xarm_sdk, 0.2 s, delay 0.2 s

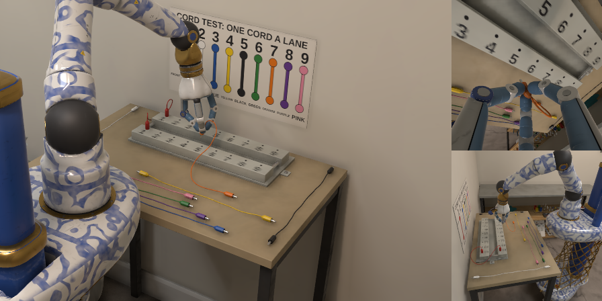R 527 -40 114, 0 -24 -97, 3 -97 24, 7, tips 0 -12 144, 11 4 144, -10 5 144. Base. Camera -867 -802 940, 78 39 -49, 47 -88 5
arm.set_servo_cartesian([527.1, -40.5, 113.6, 166.3, 0.2, 2.0])
arm.set_gripper_position(43)
arm.move_thumb(0.0, -11.9, 143.7)
arm.move_index(10.6, 4.5, 143.9)
arm.move_middle(-10.5, 4.6, 144.1)
base.move(0.0, 0.0, 0.0)

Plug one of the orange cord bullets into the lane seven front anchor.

arm.set_servo_cartesian([555.2, -104.8, 101.0, 153.6, 0.0, 3.2])
arm.set_gripper_position(0)
arm.move_thumb(0.0, 0.2, 137.7)
arm.move_index(-12.9, -5.0, 127.9)
arm.move_middle(13.5, -4.4, 128.0)
base.move(0.0, -0.1, 0.0)
